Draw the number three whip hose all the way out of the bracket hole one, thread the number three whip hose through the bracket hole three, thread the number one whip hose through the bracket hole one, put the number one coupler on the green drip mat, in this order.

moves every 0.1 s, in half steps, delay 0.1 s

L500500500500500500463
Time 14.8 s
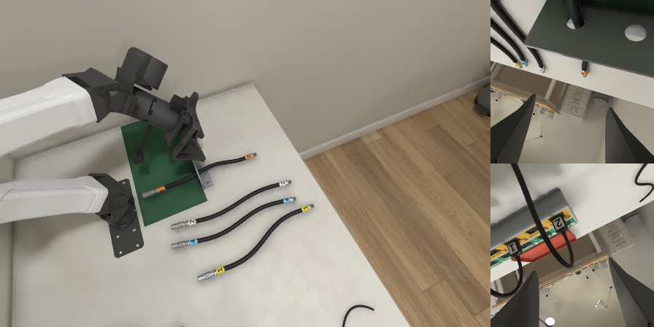C560 R529624185573558536477472593075 L467626332577564499483522596075

L517500505503496506500
L543498512509490511500
L573502521515486519500
L594508527518482525500
L597530527515482531500
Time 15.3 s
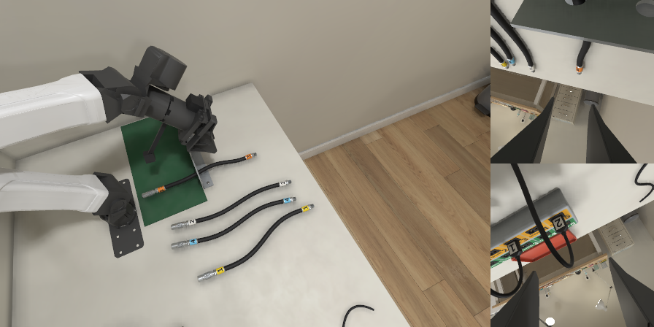C560 R529624185573558536477472593075 L478627335569571510473513595038

L587556524511484535500
L569574517506488535500
L553576511501492531500
L534556507498494523500
L519530504499498513500
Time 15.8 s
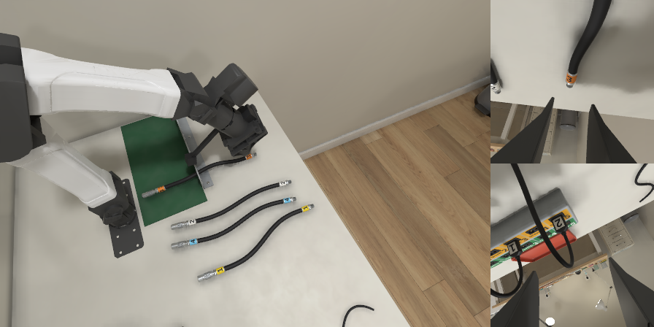C560 R529624185573558536477472593075 L493640339549585519463501593038

hold
hold
L503502500499498501500
L507508501495494506500
L510514501492490512500
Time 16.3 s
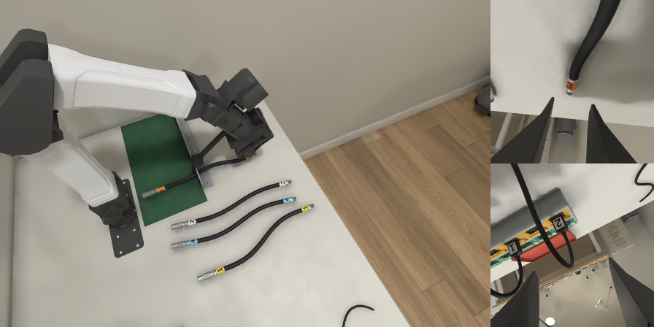C560 R529624185573558536477472593075 L494643340546587519462500592038

L510528501491490513500
L508538500492494512500
L506540500495500509500
L504530501
L504516501500502500500
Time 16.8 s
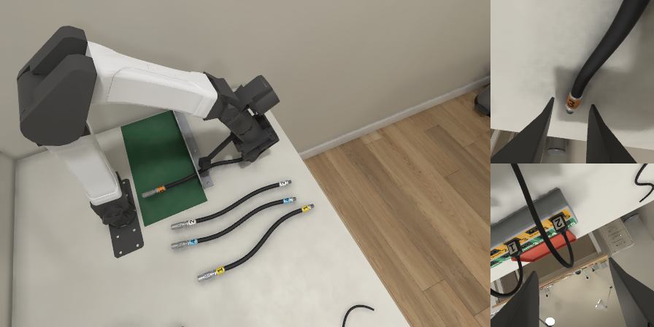C560 R529624185573558536477472593075 L496650340538591515458503591038

hold
L501504499500502500500
hold
L498504496499502501462
hold
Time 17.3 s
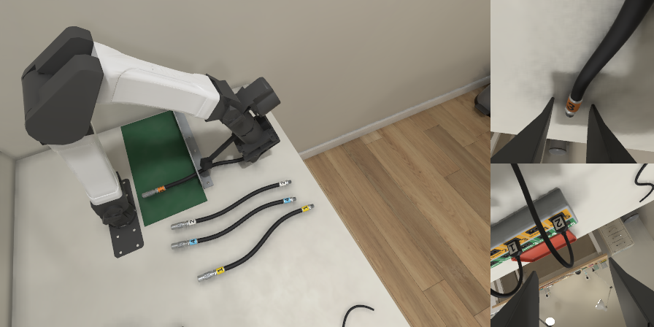C560 R529624185573558536477472593075 L497650340538591515458503591027

hold
hold
L501502499
L514494502
L532484510501500499500
L560480523504500490500
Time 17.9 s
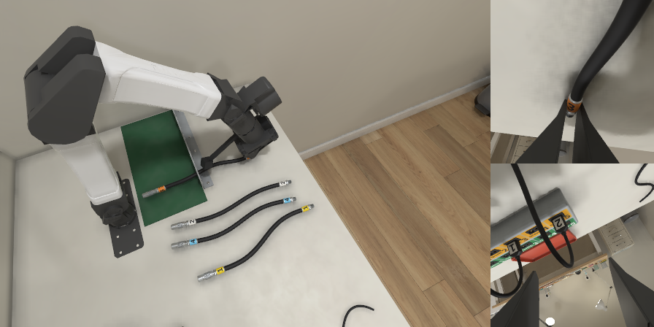C560 R529624185573558536477472593075 L498650341538591515458502591012

L582482535508502483500
L596488543510502477500
L604492544512500475500
L605494545510500474500
L607496547509500476500
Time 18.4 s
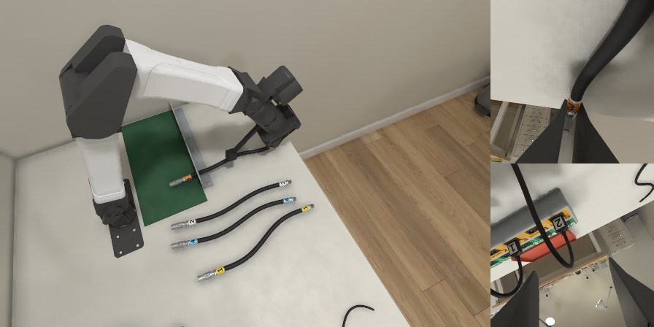C560 R529624185573558536477472593075 L516648349549585520459502591012

L605500545509500478500
L599504543508500483500
L585506535
L565508527
L540510515
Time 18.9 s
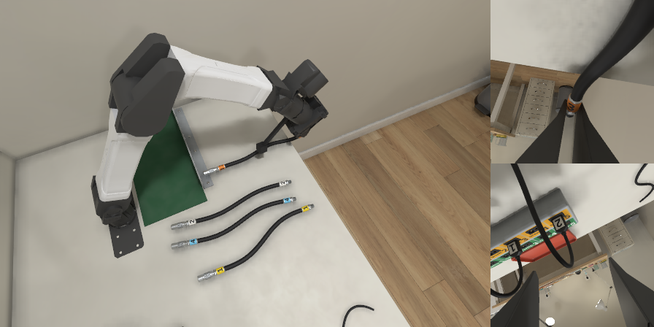C560 R529624185573558536477472593075 L537648359559577525459502591012

hold
hold
L504510498
L504510498500500500526
L503506497
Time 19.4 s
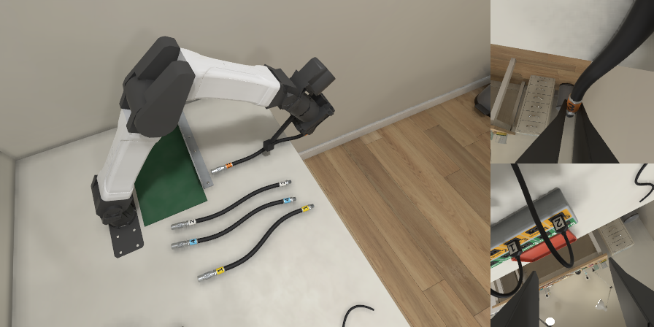C560 R529624185573558536477472593075 L539648360560576525459502591012

L501498496499500501500
L491480492497500506500
L475462485495500512500
L452456475489498520500
L434458466487498529500
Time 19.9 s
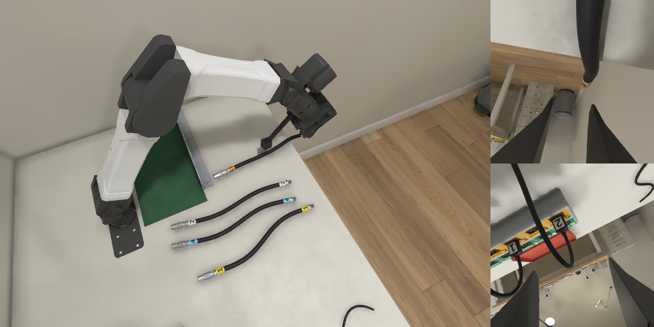C560 R529624185573558536477472593075 L536645358555580523459502591038

L421464459486498533500
L416472461486498533500
L414480461484498535500
L415484459486498536500
L415484459484498537500
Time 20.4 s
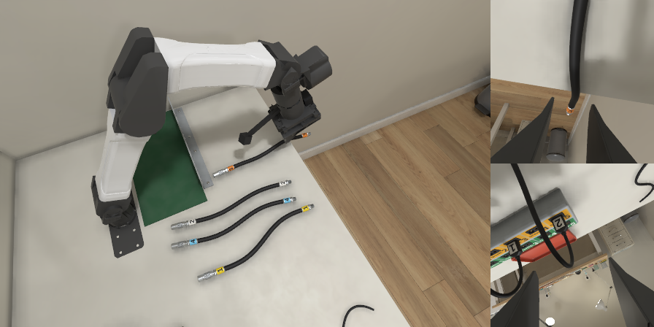C560 R529624185573558536477472593075 L515640348527596511456502590038

L412484465486496536500
L417486464484498535500
L418490462484498535500
L417492464484496537500
L414498464484496537500
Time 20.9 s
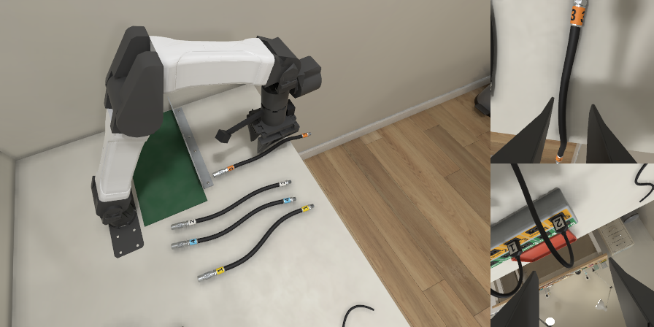C560 R529624185573558536477472593075 L495639339497600498454501589038

L418506468484498537500
L422516469484498537500
L437518474486498533500
L450520478488500527500
L470516486
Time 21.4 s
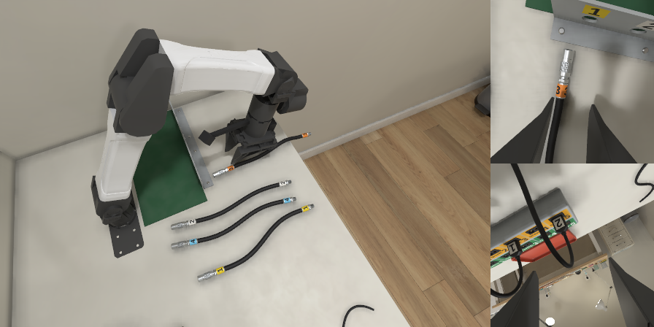C560 R529624185573558536477472593075 L480641333473595487453499588038

L484508494498500509500
hold
hold
L501512493497494503500
L506522484497490503500
L508534486495492506500
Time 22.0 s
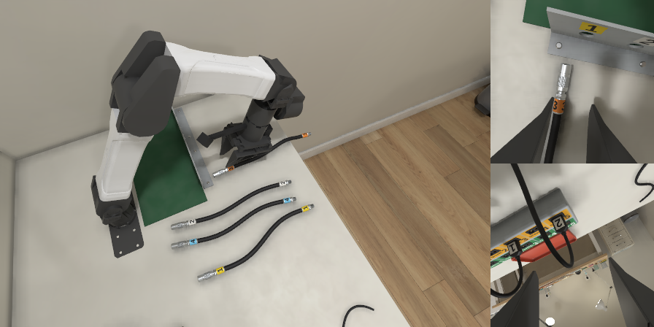C560 R529624185573558536477472593075 L478643331469594484453499588038

L504542490495498509500
L501540493493504510500
L501530496496504507500
L501516499
hold
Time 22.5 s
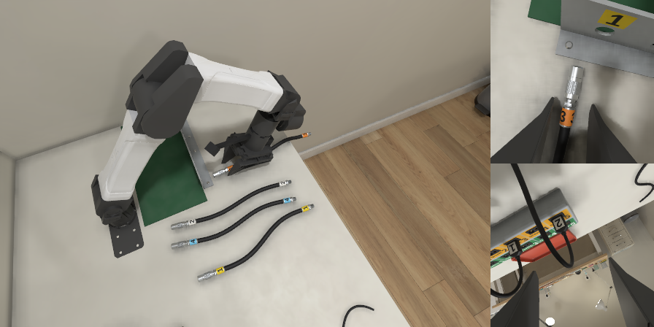C560 R529624185573558536477472593075 L478650329463591480451499587038

hold
L501508499499502501462
hold
hold
hold
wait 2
